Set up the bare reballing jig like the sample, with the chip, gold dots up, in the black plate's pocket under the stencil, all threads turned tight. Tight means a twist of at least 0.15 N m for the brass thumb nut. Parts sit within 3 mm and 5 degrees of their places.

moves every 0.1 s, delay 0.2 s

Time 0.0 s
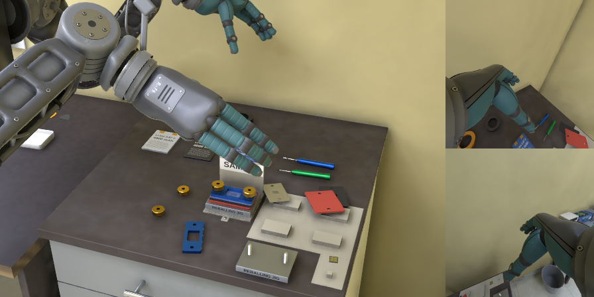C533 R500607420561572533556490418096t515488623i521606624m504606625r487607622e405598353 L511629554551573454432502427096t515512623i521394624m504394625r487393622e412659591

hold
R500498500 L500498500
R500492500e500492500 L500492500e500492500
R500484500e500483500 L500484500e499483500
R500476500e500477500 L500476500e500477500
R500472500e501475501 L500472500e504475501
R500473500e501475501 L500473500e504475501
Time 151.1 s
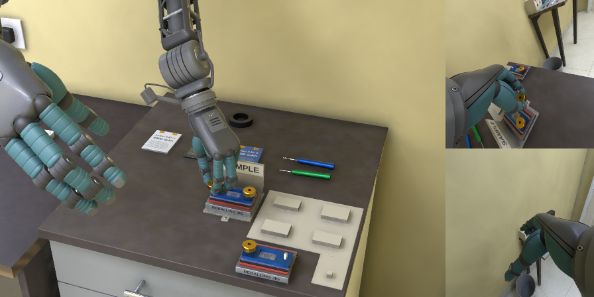C533 R468581369568572511526490404096t515488623i521606624m504606625r487607622e356572337 L491671482498600500434499575016t515469624i524438626m506438625r490457556e463575577

L524499472500463500500
L523501472500464500500
L523502472500464500500
L523503473500464500500t500487496i498509497e528512444
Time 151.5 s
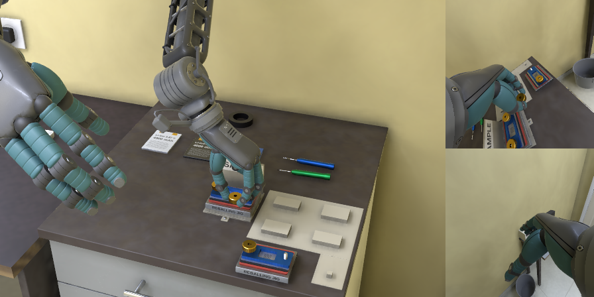C533 R468581369568572511525490404096t515488623i521606624m504606625r487607622e356572337 L501670470499600499406499533016t515469624i524438626m506438625r490457556e479581561

L523503473501464500500
L524504473501465500500
L522507473500465500500
L521510474500466500500e508513445
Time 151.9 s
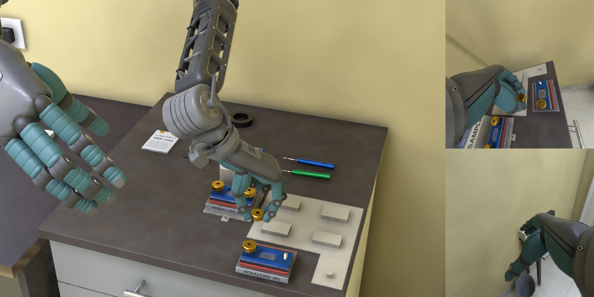C533 R468581369568572511525490404096t515488623i521606624m504606625r487607622e356572337 L511671459500600499402500483016t514469624i524438625m506438625r490457556e490587539

L517512479500473500500e504510454
L513513485500481499500e501508466
L507510493500490499500
hold
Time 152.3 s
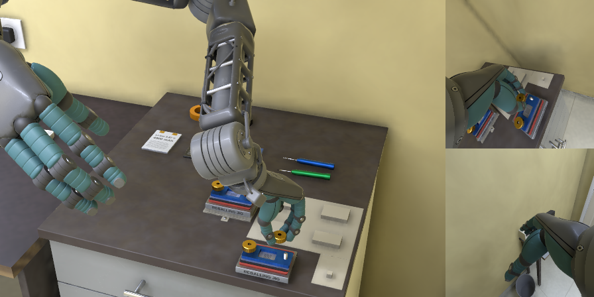C533 R468581369568572511525490404096t515488623i521606624m504606625r487607622e356572337 L519674449500600500420499441016t514469624i524438625m506438625r490457556e494592518

L501500500500500500500
hold
hold
Lt502486496m501506498
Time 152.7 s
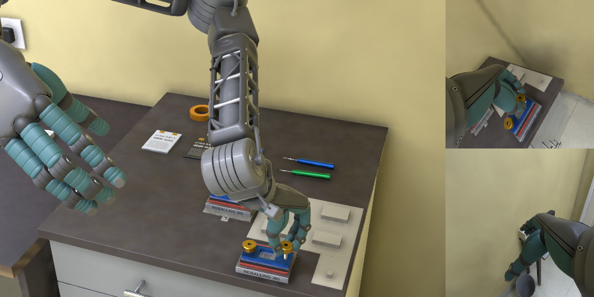C533 R468581369568572511526490404096t515488623i521606624m504606625r487607622e356572337 L521677447500600500425500434016t514469624i524438625m506438625r490457556e494594513

hold
hold
L500502500
L500504501
L500505501500498501500
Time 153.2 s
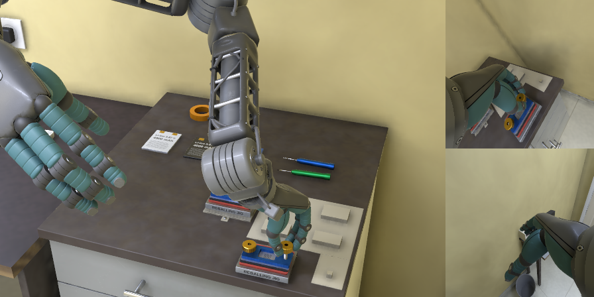C533 R468581369568572511526490404096t515488623i521606624m504606625r487607622e356572337 L521677447500600500425500434016t514469624i524438625m507437625r490457556e494594513

L500504500500495501500
L500503499500492500500
L500503499500490499500
L500504499500488500500
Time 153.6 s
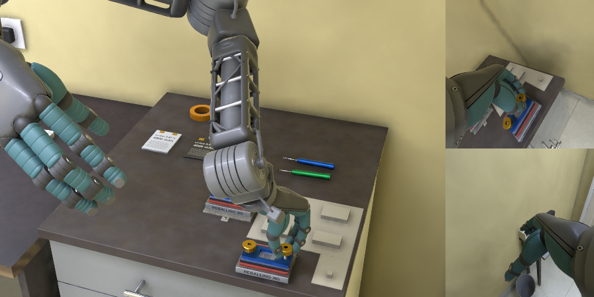C533 R468581369568572511526490404096t515488623i521606624m504606625r487607622e356572337 L521679447499600500427499431016t514469624i524438625m507437625r490457556e493595512

L500504500500488500500t503486496
L500503499
L500501499500497500500
hold
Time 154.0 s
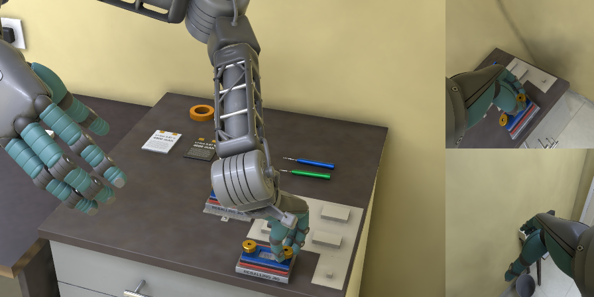C533 R468581369568572511526490404096t515488623i521606624m504606625r487607622e356572337 L521680447500600500439500421016t514469624i524438625m507437625r490457556e493597509

hold
L500501499500501500500
hold
hold
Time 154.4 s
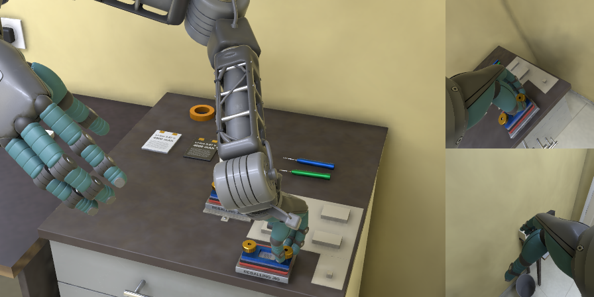C533 R468581369568572511526490404096t515488623i521606624m504606625r487607622e356572337 L521680447500600500441500419016t514469624i524439625m507437625r490457556e492598508

L500500500500511500500t505486496m499507497
L500499500500524500500
L500499500500539500500e504484526
L500499500499550500500
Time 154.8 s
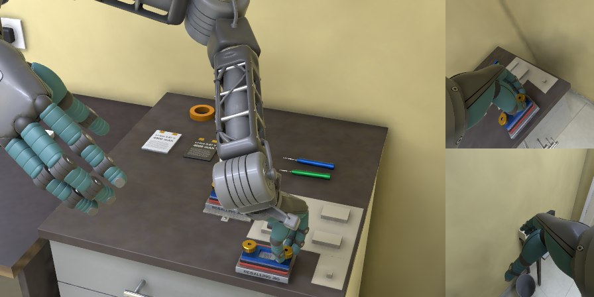C533 R468581369568572511526490404096t515488623i521606624m504606625r487607622e356572337 L521680447500600500440500420016t514469624i524439625m507437625r490457556e493597509

L500499500499556501500t501486496
L500499500500557501500
L500499499500557500500e494484542
L500499499499557500500
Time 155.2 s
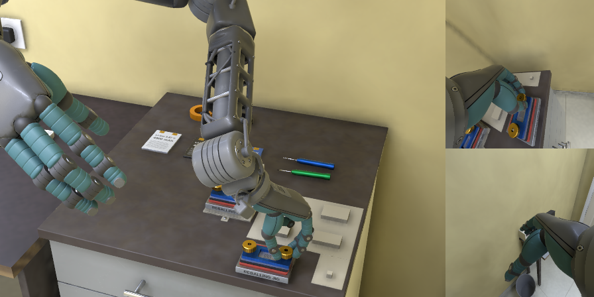C533 R468581369568572511526490404096t515488623i521606624m504606625r487607622e356572337 L521680447500600500406500466016t517469624i524438625m506438625r490457556e493591523

L500499499499554500500e493484531
L499500500499550501500t499486496m500505499
L499499500500540501500
L500499500499527500500
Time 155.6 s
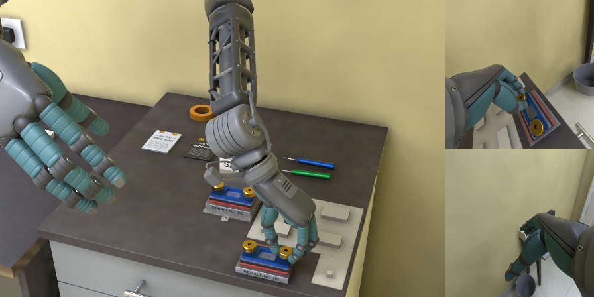C533 R468581369568572511526490404096t515488623i521606624m504606625r487607622e356572337 L521680447499600501415499553016t517469624i524438625m506438625r490457556e491585538

L500500499499518500500e502488498
L500500500500515500500
L500499499500515500500
L499500500500516501500
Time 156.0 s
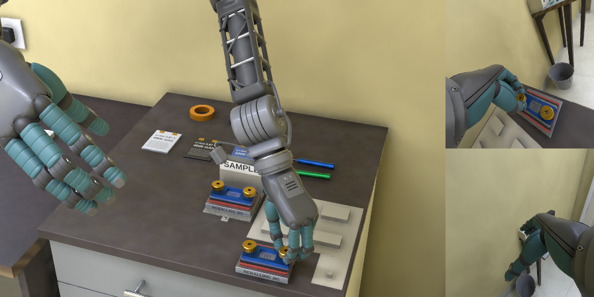C533 R468581369568572511526490404096t515488623i521606624m504606625r487607622e356572337 L521680447499600500445499584016t515469624i524438625m506438626r490457556e491581540

L499500500500516501500
L500500500501515500500e504490489
L500500500500515500500
L500500500500515500500
